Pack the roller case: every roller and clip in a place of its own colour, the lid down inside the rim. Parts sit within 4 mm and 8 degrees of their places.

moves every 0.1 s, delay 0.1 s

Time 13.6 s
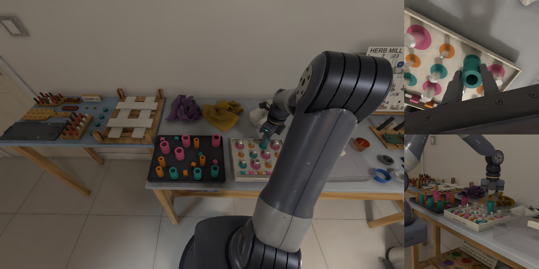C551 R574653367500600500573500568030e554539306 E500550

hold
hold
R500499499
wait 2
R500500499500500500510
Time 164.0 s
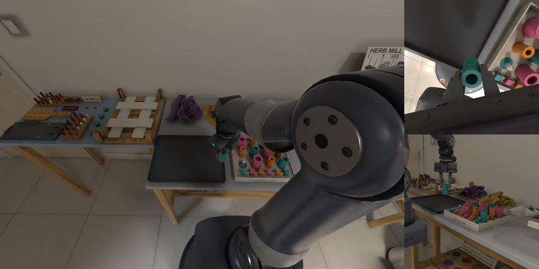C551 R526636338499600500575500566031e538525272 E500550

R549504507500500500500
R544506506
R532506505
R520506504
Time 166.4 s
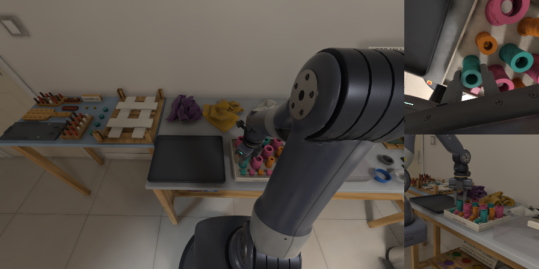C551 R546654341500600501575500566031e542529288 E500550

R500502499
hold
hold
R500500500500500500510
R500500500500500500509
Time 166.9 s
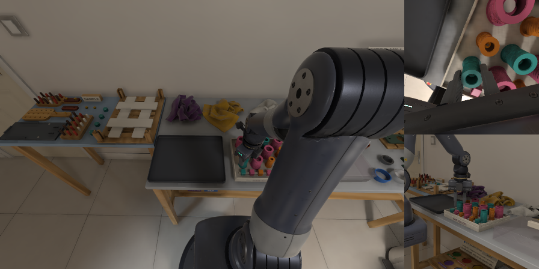C551 R546655341500600501575500566031e542529288 E500550

hold
hold
R501495499
R501486500
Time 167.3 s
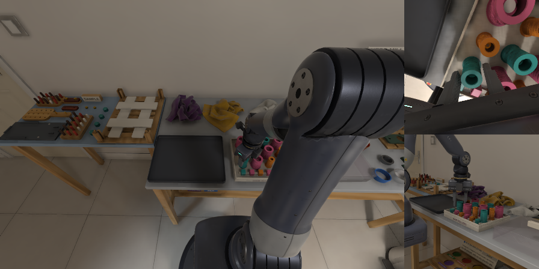C551 R546655341500600501575500566040e542529288 E500550

R505475500500499500500
R513468501500497500500
R527470502500493500500
R542480503500489500500
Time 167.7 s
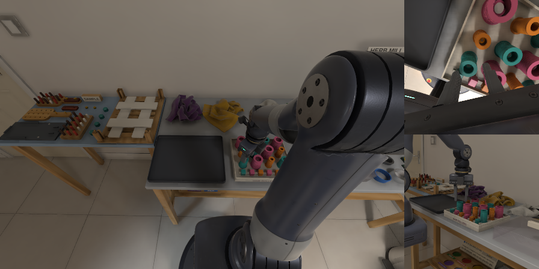C551 R550643341500600501572499569040e542527279 E500550

R552490505500486500500
R555497505499485500500
R555500505500485499500
R556500505500485499500
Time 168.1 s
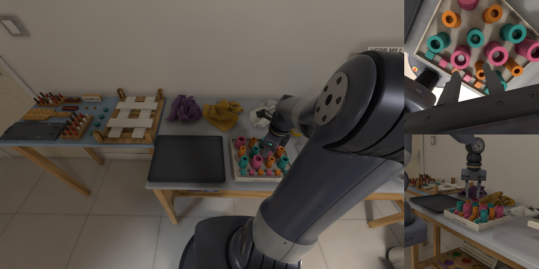C551 R572639343499600501557500582040e549528282 E500550

R556500505500485499500
R555501505500485499500
R555501505500485499500
R554500505500486500500
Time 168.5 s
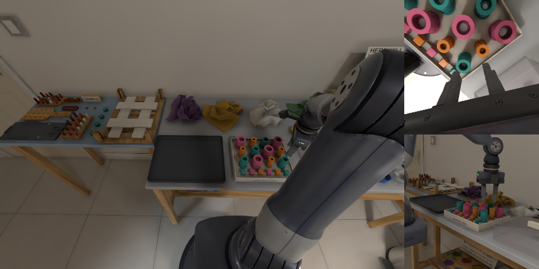C551 R596639345499600501537499593040e559532289 E500550

R555500505500485500500
R555500505500485499500
R556501505500485499500
R555501505500485499500
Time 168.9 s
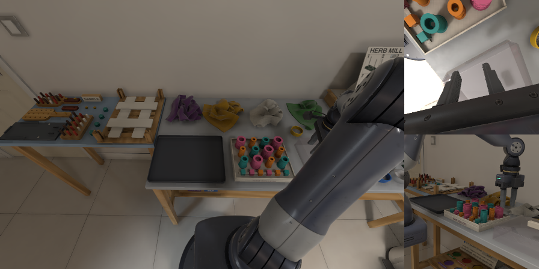C551 R620639348499600500516500599040e572538295 E500550

R552502504501486499500
R551503504501488499500
R541503503500491500500
R527503502
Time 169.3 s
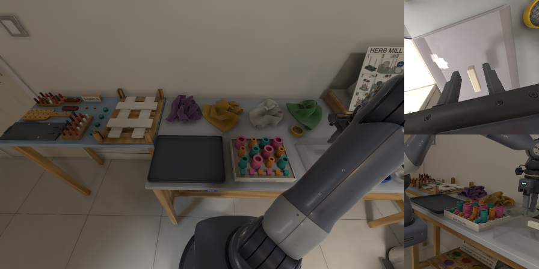C551 R642641349499600501496499600040e585548299 E500550

R514502501
R505501500
hold
hold
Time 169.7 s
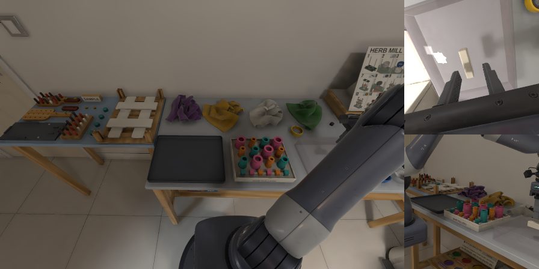C551 R647642350499600500494500600040e588550300 E500550

R499499500
hold
R499499500
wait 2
R497503496500501500500
R495509493500502500500
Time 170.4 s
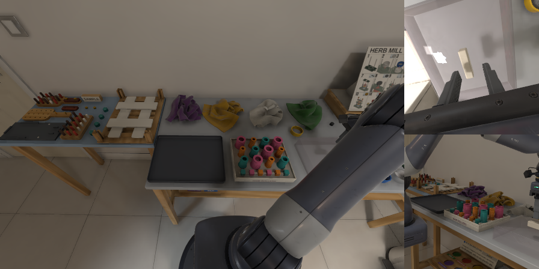C551 R647642350499600500495500600040e587550300 E500550

R496515493500503500500
R498518496500503499500
R499516499
R498510500500500500467
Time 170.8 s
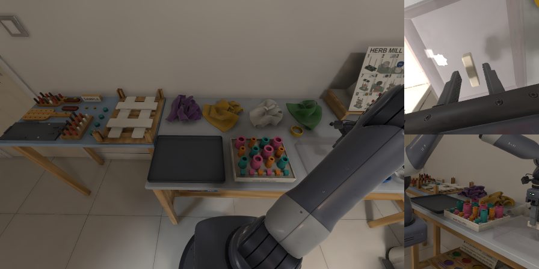C551 R646649348500600500498500600040e588551300 E500550

R499505500
R500502499
R500501499
hold
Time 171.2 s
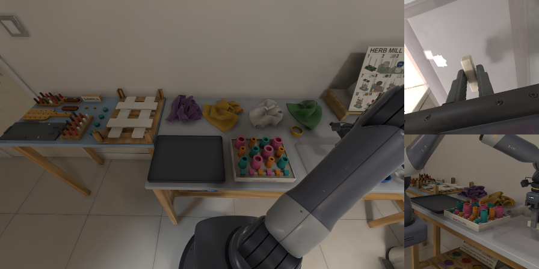C551 R646651348500600500498500600016e589551301 E500550

hold
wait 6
R499490499
R499478499
R500462500
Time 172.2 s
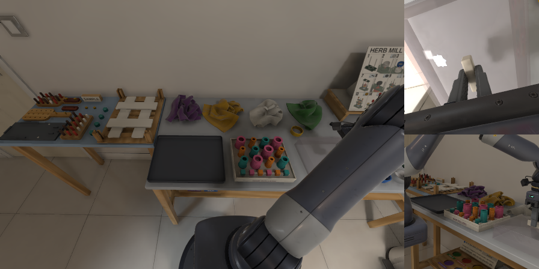C551 R646647348500600500498500600016e587550300 E500550

R499451500
R492453499
R481464500
R465477500500501500500
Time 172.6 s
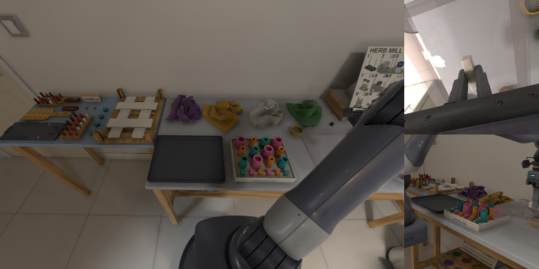C551 R642629348500600500498500600016e581543296 E500550

R451487500
R444494500
R443497501
R443499501500501500500
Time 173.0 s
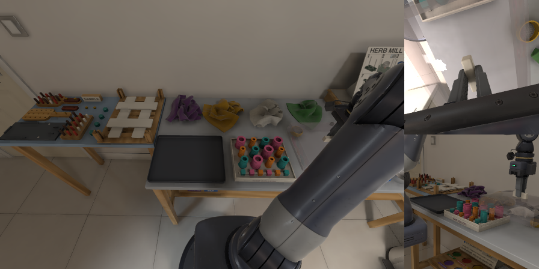C551 R620626348500600500499500600016e567535291 E500550

R443499501
R443499500
R444499500500501501500
R443500500
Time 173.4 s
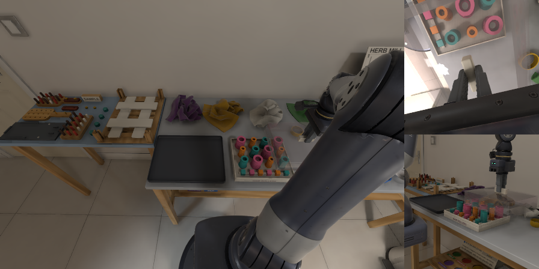C551 R596626349501600501501499600016e555529285 E500550

R444501501
R447503501
R452505501
R465505500
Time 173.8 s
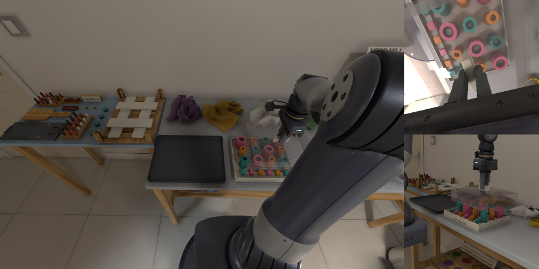C551 R573628349500600501501499600016e547527280 E500550

R479505500
R491503500
R498500500500501500500
hold
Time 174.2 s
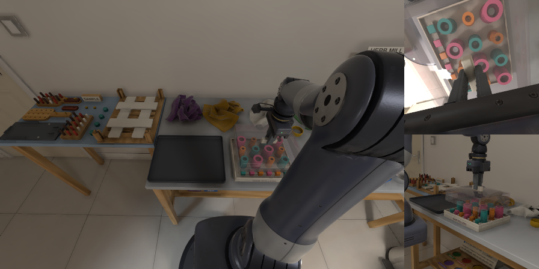C551 R567630349500600500502500600016e546527280 E500550

hold
hold
hold
R501499500
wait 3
R501504500
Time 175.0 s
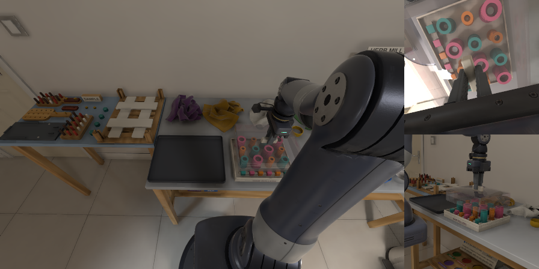C551 R567630350500600500502500600016e546527280 E500550

R501511500499500499500
R501518499497500498500
R501522499496500497500
R501518500
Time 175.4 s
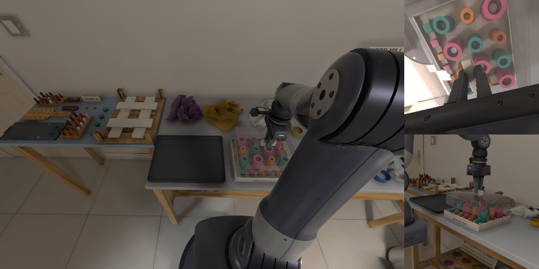C551 R568637350503600497502503600016e547529286 E500550

R500512499
R500506499
R500503500
R498501502
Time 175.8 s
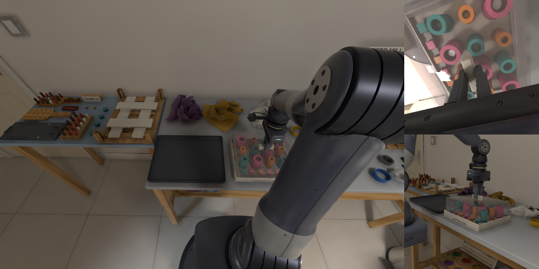C551 R567641350503600496502504600016e547530288 E500550

R496501503
R498502502
R500503500502500501500
R502505499503500502500
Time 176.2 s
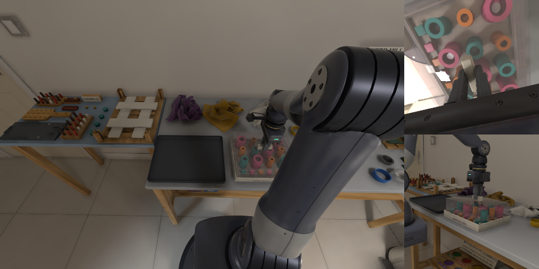C551 R567643350503600497501503600016e548530289 E500550

R502505498503501502500
R502505498502500502500
R502504498502500501500
hold
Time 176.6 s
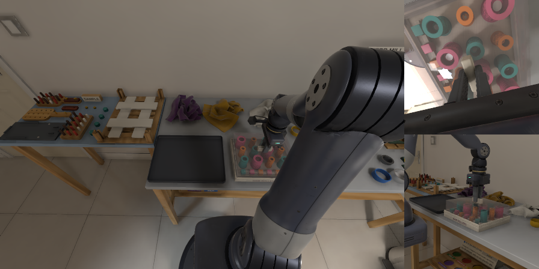C551 R567645350500600501501499600016e549530289 E500550

hold
hold
R501500499500500500520
hold
hold
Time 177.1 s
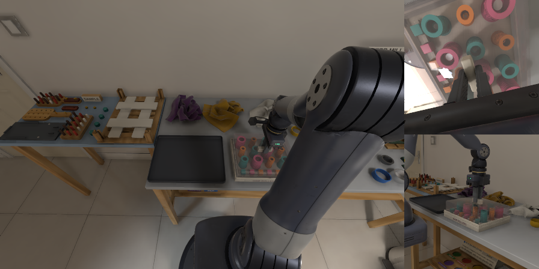C551 R568645350500600500501500600025e549530289 E500550

hold
hold
hold
R500496500500500500540
R500490500500500500540
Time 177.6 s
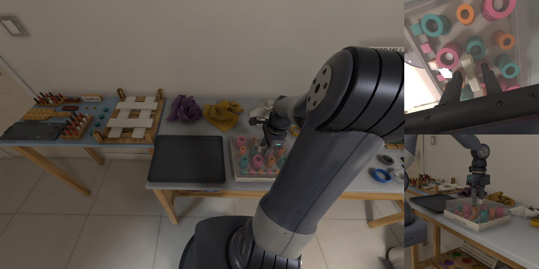C551 R568645350500600500501500600036e549530289 E500550

R500481499500500500540
R500472497500500500540
R500467494500500500540
R500468489500500500540
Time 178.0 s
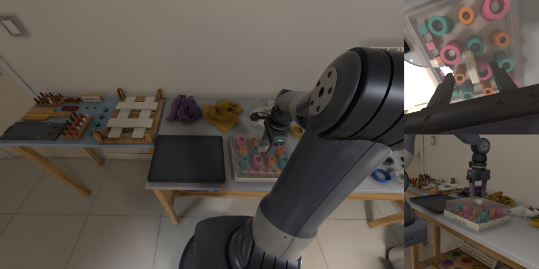C551 R568636349500600501501499600072e546528282 E500550

R500472485500500500533
R500475479
R500480479
R500487483
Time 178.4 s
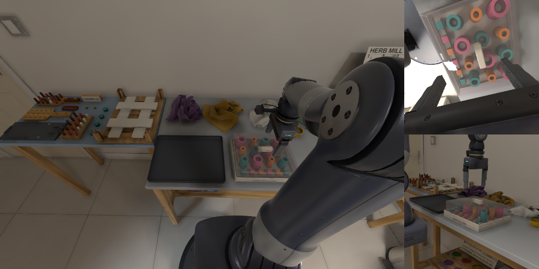C551 R567624342500600501501499600108e543525270 E500550

R501494490
hold
hold
hold
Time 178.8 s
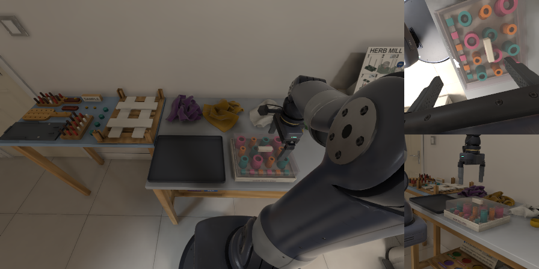C551 R568622338500600501501499600110e542525267 E500550

hold
R500500500
hold
hold
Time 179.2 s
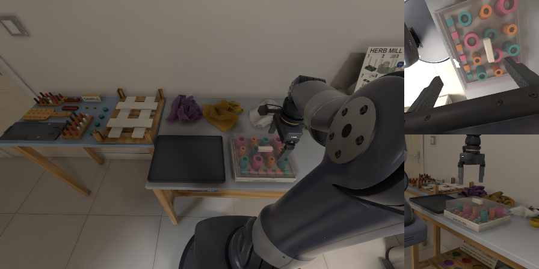C551 R568622338500600501501499600110e542525267 E500550

hold
hold
hold
hold
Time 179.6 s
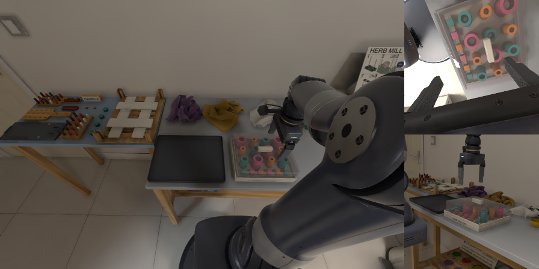C551 R568622338500600501501499600110e542525267 E500550

done
